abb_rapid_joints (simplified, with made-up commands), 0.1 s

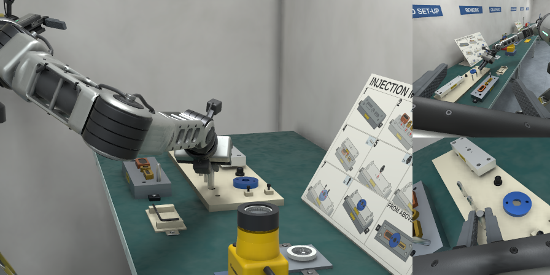R joints 41 71 -62 114 -95 25 -21, 462 -194 67, 52 63 -57, 77 -64 0, 14. L joints -13 39 60 128 -41 90 -58, 254 288 318, 34 -94 -7, -89 -29 -35, 110. Torso joints 376. Base. Camera -229 -1406 471, 48 85 -24, 87 -49 0
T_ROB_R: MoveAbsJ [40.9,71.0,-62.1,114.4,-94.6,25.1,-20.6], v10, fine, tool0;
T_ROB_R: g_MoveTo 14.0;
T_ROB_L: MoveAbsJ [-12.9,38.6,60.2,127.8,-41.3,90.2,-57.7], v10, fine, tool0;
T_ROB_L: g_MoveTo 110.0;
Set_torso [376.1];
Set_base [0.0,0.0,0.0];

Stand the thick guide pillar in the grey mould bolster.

T_ROB_R: MoveAbsJ [43.4,68.8,-61.5,118.4,-99.1,29.4,-14.9], v200, fine, tool0;
T_ROB_R: g_MoveTo 0.0;
Set_base [0.0,0.1,0.0];
